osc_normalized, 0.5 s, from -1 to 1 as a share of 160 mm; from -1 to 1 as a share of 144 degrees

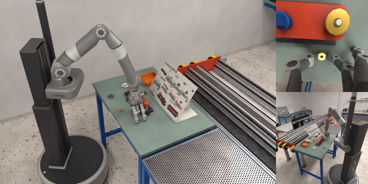R 547 11 25, 0 0 -100, 54 -84 0, 22, tips 0 -25 175, 30 97 176, 0 21 178, -30 95 177. Base. Camera 704 -1501 1352, -7 80 -60, 100 9 0

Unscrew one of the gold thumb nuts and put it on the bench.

[0.000, 0.000, 0.000, 0.000, 0.000, -0.002, 0.58, 0.000, -0.088, 0.022, 0.000, 0.000, 0.000, 0.000, 0.131, 0.039, 0.000, 0.000, 0.000, 0.000, 0.000, 0.000]
